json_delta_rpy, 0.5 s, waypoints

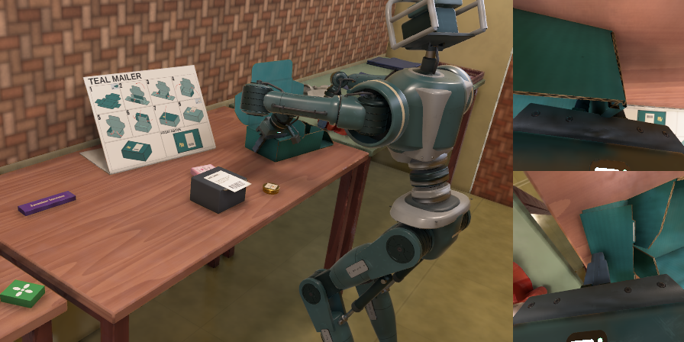R 488 -191 35, 3 32 -95, 2 95 32, 0. L 505 133 26, 49 8 -87, 3 99 11, 24. Base. Camera -647 1456 723, 60 -69 -41, -72 -69 10

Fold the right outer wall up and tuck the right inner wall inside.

{"right": {"position": {"x": 9.9, "y": -8.7, "z": -28.4}, "rotation": {"roll": -9.9, "pitch": 0.9, "yaw": -0.1}}, "left": {"position": {"x": 6.4, "y": 4.2, "z": -21.3}, "rotation": {"roll": 0.8, "pitch": -1.4, "yaw": 0.8}}, "base": {"forward": 0.1, "left": -0.2, "turn_left": 0.0}}
